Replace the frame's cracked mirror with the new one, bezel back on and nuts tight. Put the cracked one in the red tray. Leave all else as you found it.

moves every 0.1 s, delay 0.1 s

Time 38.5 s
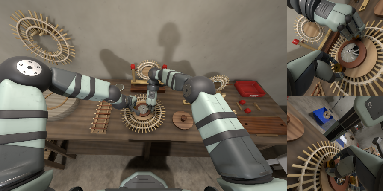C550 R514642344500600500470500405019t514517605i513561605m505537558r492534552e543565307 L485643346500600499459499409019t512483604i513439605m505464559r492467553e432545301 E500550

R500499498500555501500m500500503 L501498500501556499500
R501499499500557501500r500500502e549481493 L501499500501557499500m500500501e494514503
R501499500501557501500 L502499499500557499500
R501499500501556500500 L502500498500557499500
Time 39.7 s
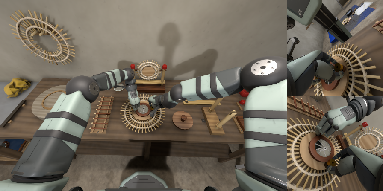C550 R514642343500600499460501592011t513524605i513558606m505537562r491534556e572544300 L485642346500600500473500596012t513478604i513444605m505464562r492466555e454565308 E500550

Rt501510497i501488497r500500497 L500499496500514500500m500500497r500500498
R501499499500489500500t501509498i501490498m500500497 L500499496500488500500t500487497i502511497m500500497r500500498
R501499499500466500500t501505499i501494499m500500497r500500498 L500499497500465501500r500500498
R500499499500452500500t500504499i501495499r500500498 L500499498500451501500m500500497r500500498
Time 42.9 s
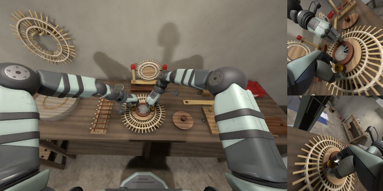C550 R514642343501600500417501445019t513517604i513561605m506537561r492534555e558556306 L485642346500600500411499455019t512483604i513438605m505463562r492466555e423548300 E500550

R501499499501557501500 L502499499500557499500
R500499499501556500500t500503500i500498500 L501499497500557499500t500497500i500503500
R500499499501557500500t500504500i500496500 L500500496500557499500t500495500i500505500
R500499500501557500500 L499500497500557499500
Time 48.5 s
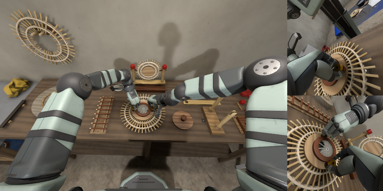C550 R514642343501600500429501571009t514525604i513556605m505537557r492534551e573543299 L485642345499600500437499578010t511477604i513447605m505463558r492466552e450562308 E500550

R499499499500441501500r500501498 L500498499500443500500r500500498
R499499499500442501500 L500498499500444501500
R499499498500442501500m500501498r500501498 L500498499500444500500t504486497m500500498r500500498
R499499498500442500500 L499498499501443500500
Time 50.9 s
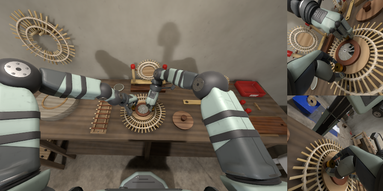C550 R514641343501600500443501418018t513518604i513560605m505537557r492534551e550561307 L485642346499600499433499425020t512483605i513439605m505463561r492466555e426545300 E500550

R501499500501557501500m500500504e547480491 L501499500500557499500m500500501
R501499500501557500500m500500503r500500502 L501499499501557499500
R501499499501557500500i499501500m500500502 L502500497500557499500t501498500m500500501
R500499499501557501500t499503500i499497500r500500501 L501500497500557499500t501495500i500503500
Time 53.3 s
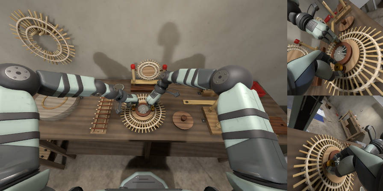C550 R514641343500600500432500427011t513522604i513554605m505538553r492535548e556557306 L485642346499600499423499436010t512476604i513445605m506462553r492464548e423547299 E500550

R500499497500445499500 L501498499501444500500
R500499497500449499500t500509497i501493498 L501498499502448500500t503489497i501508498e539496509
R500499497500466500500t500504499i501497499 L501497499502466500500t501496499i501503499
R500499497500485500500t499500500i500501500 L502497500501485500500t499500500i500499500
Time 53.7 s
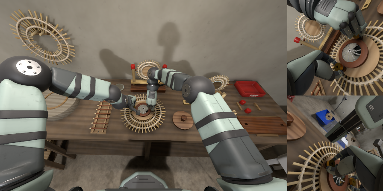C550 R514641344500600501490501400011t514522604i513554605m505538553r492536547e542565307 L485642346500600500477500403011t512477605i513445605m506462552r492464547e433545301 E500550

Rt499500500 Lt500501500
Rt499500500i500501500 Li500499500
Rt499499500i500501500 Lt501500500i500499500
Rt499498500i500503500 Lt501501500i500497500
Rt499496500i500504500 Lt501505499i500495500m500501503r500501502
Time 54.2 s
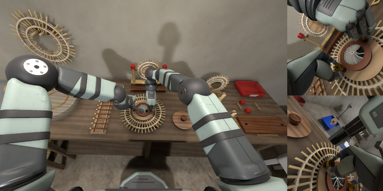C550 R514641343500600501497501400014t514520605i513556605m505538553r492536547e539566307 L485642346500600500483500401014t511479605i513444605m506462552r492464547e436545302 E500550

Li500496500m500501505r500501504
Rr500499501 L500500498r500501504
R500500498500505500500t499500500i500502500m500499504r500499504 L500500498500504500500t500501500m500500505r500501505
R501500498500522500500m500500505r500498505 L500500499500521500500m500500505r500501504
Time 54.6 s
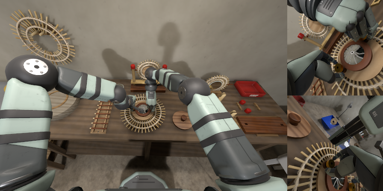C550 R514641343500600501496501400020t513516605i513559605m505538553r492535548e540566307 L485642346500600500483500401020t512484604i513439605m505463557r492465551e436545302 E500550

R501499498500540500500m500500505r500498505 L500499500500539500500m500500505
R501498499500551500500m500500505r500499505 L500499500500551500500t500499500r500500502
R500499499500555500500m500499504 L501499500500555499500
R501499499501556501500m500499503e547478494 L501499499500557499500e489514502
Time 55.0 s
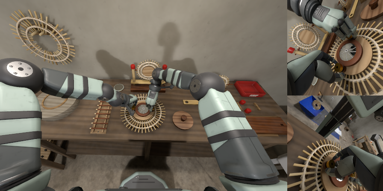C550 R514641343501600500449501414019t513517605i513561605m505537559r492533553e550560307 L485642346499600500440499420020t512484604i513439605m506463562r492466555e426546300 E500550

R501499499501556501500m500500502 L501499499500557499500
R501499499501557500500 L501499499500557499500
R500499499500557500500t500502500 L502499498500557499500
R500499499501557501500t500505500i500497501e530491489 L501500497500557499500t500496500i500503500
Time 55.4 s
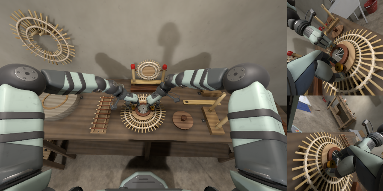C550 R514641343501600500401501489019t513517605i513561605m506537562r492534555e572549302 L485642347500600500400500501020t512483604i513439605m506463562r492466555e430552303 E500550

R500500499501557501500t500506500 L500500497500557499500i500504500
R501499500501557500500t500505500i500496500 L500500497499557499500t500496500
R500499500500557500500t500502500i500496500 L500500497499557500500t500496500i500504500
R500499500501554500500t500504499i500494499 L499499497500554500500i500504500
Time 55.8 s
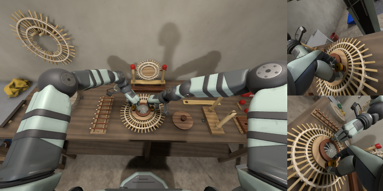C550 R514642343500600500419501558013t513522605i513559606m506537562r492534555e577546299 L485642346500600500426500568015t512480604i513442605m506463562r492466555e443559307 E500550

R501499500501552500500t500508498i501489498m500500497r500500498 L499499497500551499500t501500500i500500501
R500499499501540500500t501512497i502486496e464498506 L499499496500540500500t501496499i501503499m500500499r500500499
R500499499501521500500r500500497 L499499496500521500500t501495499i501505498m500500497r500500497
R501499498500497500500t502512497i502486496m500500497 L500499496500496500500t500491499i501509498
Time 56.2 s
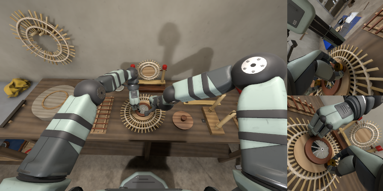C550 R514641343500600500476500597009t512525604i513556606m506537560r492534554e564543301 L486642346500600500489500599012t513478604i513443606m506463562r492466555e460569308 E500550

R500499498500472499500r500500498 L500499497500471501500t500492498m500500497
R500499498500455499500m500500497r500500498 L500498498500454501500t500491498m500500497r500500498
R499499498500447500500i501486496m500500497r500500498 L500498498500447501500t502490497r500500498
R499499498500443501500e523514499 L500498499500444501500m500500497r500500498
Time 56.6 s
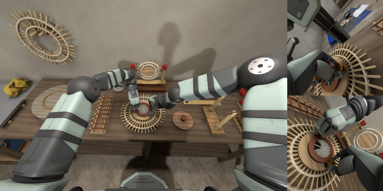C550 R514641343501600500449501586008t513526604i514556606m506537557r492534551e571543299 L485642345500600500459500591011t512478604i513446605m506463558r492466552e453564308 E500550

R499499498500442501500m500500498r500500498 L500498499500443500500t503488497i501507498r500500498
R499499498500442501500t501510497i502488497m500500498r500501498 L500498499501443500500t503487497i501508497m500500497r500500498e452481489
R499499498500442500500t501509497i502489497 L499498499501443500500t503486496i501509497r500500498
R499499497500442500500t500509498i501491498m500501498r500501499 L499498499500444501500m500500498r500499498
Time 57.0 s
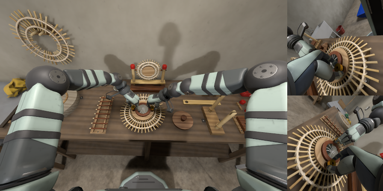C551 R514641343500600500402500520009t513525604i512555605m506537554r492534549e575548300 L485642346500600500405500531010t512478604i514447605m506463555r492466550e434553304 E500550

R499499497500442500500t500509498i501492498r500501499 L500498499500443500500m500499498
R500499497499442500500t500510497 L500498499501443500500t503487497
R500499497499442499500t500510497i501493498r500501499 L500498499501443501500r500499499
R500499497500443499500t499508498i501495499 L500498500500443501500e516492502
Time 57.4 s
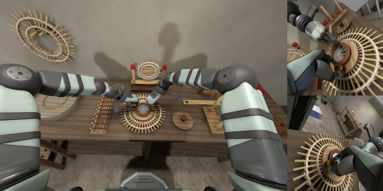C550 R514641343500600501419500441010t514523605i513554605m506538552r492535548e560555305 L485642346500600500413500451010t512477604i513446605m506462553r492465548e422548299 E500550

R500499496500445500500t499509498i501494498m500500501 L500498500501445501500
R500499496499451500500t499509498 L500498500501451501500t503490498i501507498
R500499497499468499500t500503499i500498499m500500501 L501498500501468501500t500497499i500503499
R500499497500487499500t500501500i500501500m500500499 L501498500501486501500t499500500i500499500
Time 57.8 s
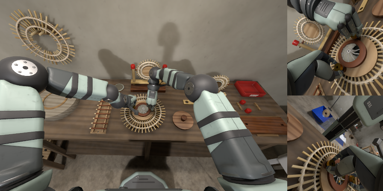C551 R514641343500600500484500401011t514522605i513554605m506538553r492536547e542565307 L485642346500600499472499404010t513477604i513446605m506462553r492464547e433544301 E500550

Rt500499500m500500499 Lt500501500
Ri500501500 Li500499500
R500500497500500500500t499499499i500502500 Lt500501500i500499500
R500500498t499498499i500504500 Lt500503500i500497500
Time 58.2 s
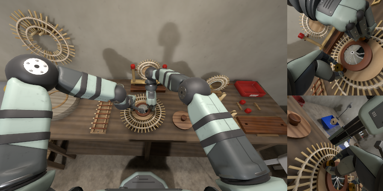C550 R514641343500600500496500400013t515520605i513555605m506538552r492536547e539566307 L485641346500600500484500401013t512479605i513444605m506462553r492464547e437544302 E500550

Rt499496499i500506500m500499503r500499503 Lt500504499i500496500
Rt498496500m500499505r500498505 Li500497500
Rt499498500r500498505 Lt501502500i500498500m500501504r500501504
R501499498500504500500t499500500m500500505r500499505 L500500498500503500500i500498500m500502506r500502505
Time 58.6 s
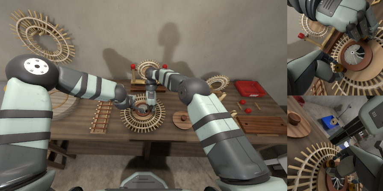C550 R514641343500600500497500400019t514517604i513560605m506537555r492535550e539566307 L485641346500600500484500401018t512482604i513441605m506462553r492464547e437544302 E500550

R501499498500520500500m500500505 L500500499500520499500m500501507r500502506
R501499499501538500500m499500505r500500503 L500499499499538499500m500500505r500501505e461507494
R500499499501550500500 L500499500500550499500m500500504
R500499499500555500500 L500499500500555499500
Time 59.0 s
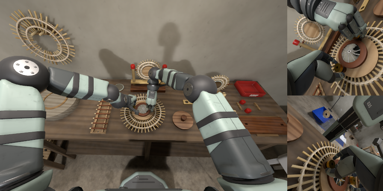C550 R514641343501600501460501408020t513517604i513562605m505536561r492534555e549560307 L485642346500600499450499414019t513483604i513439605m506464560r492467554e425546300 E500550

R501499499500557501500 L501499499501557499500r500500501
R501499499501557501500e549481491 L502499499501558499500
R501499499501557500500 L503499499500557499500
R501499499500557500500 L502499498500557499500t500499500
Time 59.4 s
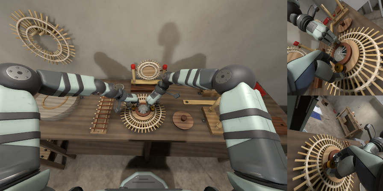C550 R514641343500600500409500457020t513517604i513562605m505536562r492534555e564553305 L485642347500600500405500468019t513483604i513439605m506464562r492467555e424549300 E500550

R500499499500557501500t500503500i500497500 L500500497500558499500t500496500i500503500
R500499499501556500500t500504500i500496500 L500500497500557500500t500495500i500504500
R500499500501557500500i500496500 L500500497500557500500t500495500
R500499500501557500500t500503500i500496500e492493500 L500500497499557500500t500496500i500504500
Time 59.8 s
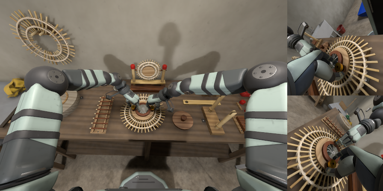C550 R514641343501600500412501547016t513519604i513559605m505536562r492534555e577546299 L485641347500600501418499558014t513479604i513442605m506464562r492467555e443558307 E500550

R500500500501555500500t500503500i500496500 L499500497499555499500t500496500i500504500
R500500500501552500500i500501500 L499499497500551499500t500499500i500501500
R500499499501542500500t500503501i500501500 L499499497500541500500t500494499i500504499m500500499r500499499
R500498499501523500500t500501500i500496499 L499499496500522500500t500489497i501509497m500500497r500500497
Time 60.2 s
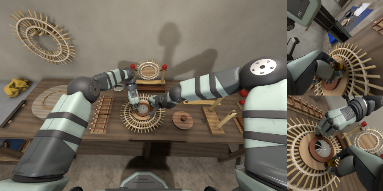C550 R514641343500600500469500595013t513522604i513559606m505536562r492534555e565543301 L485642346500600500483500598012t513478605i513443605m506464562r492467555e459569308 E500550

R501499499500500500500t500505499i501491498m500500498r500500498 L500499496500499500500t500492498i501507498
R500500499500475500500t500507498i501489498m501500497 L499499497500473501500t500494498i501504499m500500497r500500498
R500500498500457500500t500507498i501489498r500500497e539509495 L500499498500456501500t500496499i501502500m500500497r500500498
R500499498500447500500t500508497i501489497m500500497 L500498498500447501500r500500498
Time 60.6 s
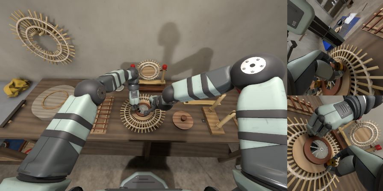C550 R514641343500600500467500594010t514524604i513557605m505537561r492534554e567543300 L486642346500600500478500598010t512477604i513445605m506464559r492466552e457568308 E500550

R500499498500443500500t500509497i502488496m500500497r500500498 L499498498500443501500t502493498i500503499m500500497r500500498
R499499498500441500500i502487496r500500498 L499498498500442500500t504492498i500504499r500500498e451476492
R499499498500441500500i502488497m500500497r500500498 L499498498500442500500t505490497i501505498m500500498r500500498
R499499497500441500500r500500498 L499497498500442501500t505488497i501506498m500499498r500499498
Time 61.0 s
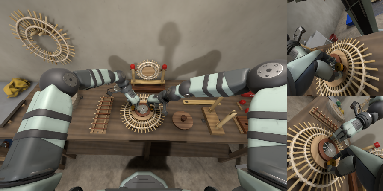C551 R514641343501600500406501533010t514524604i513556605m505537557r492534551e575547300 L485642346500600500410500544010t510478604i513446604m506464555r492466550e434554304 E500550

R500499497500442501500t499509498i501491498m500500498r500500498 L500497498500442501500t505487497i501507498
R500499497499443500500t499511497i501491497m500500498r500501498 L500497498500443500500r500499499e471491488
R500499497499443500500 L501497497500443500500t506488497m500499499r500499499
R500499497500443500500t500513497i502490498m500501498r500501498 L501498497501442500500
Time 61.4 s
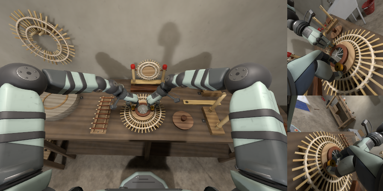C551 R514641343501600500412501452010t514523604i513554605m505537554r492534549e560554305 L485642346499600499407499463010t510477604i513446604m506463554r492465548e423548299 E500550

R501498497500443500500 L501497498501442500500
R501498497500444500500 L502497498501444500500r499499499e528493506
R500499497499449499500t499511498i501492498r500501499 L502497498501449501500t504490498i500506499
R500499497499466499500t499504499i500497499r500501500 L503497499501466500500t501496499i500502499r500500499
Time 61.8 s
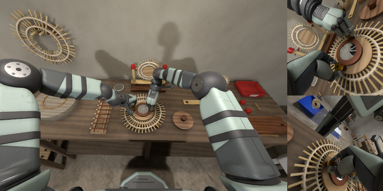C551 R514641343500600501466501406011t514522604i513554605m505538553r492535547e547562307 L485642346500600499454499411010t511477604i513446604m506462553r492464547e428545300 E500550

R500499496500485500500t499500500i500501500r500500501 L503497499501485500500t499500500i501500500r501501501
Rt499499500r500499501 Lt499501500i501500500
Ri500501500 Lt500501500i501499500
Rt500500499i500502500 Lt500501500i500499500
